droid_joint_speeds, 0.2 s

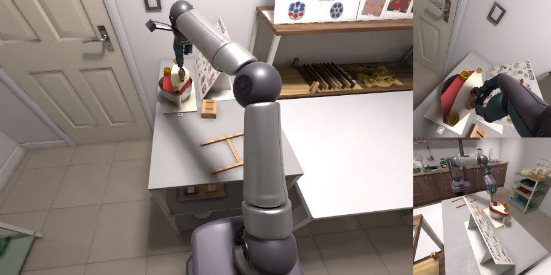R joints -1 48 37 41 -40 62 28, 752 176 231, -2 7 -100, 100 0 -2, 16, tips 14 30 124, 24 60 125, 6 61 126, -10 43 56, -22 42 50. Torso joints 615. Base. Camera 18 146 634, 62 -7 -78, -11 -99 0

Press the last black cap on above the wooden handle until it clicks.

[0.02, 0.00, -0.01, 0.07, 0.00, -0.06, 0.02, 0.99, 0.006, 0.001, -0.001, 0.000, 0.000, 0.000, 0.000, 0.000, 0.000, 0.000, 0.000, 0.000, 0.000, 0.000, 0.000, 0.000, 0.000, 0.000, 0.00]
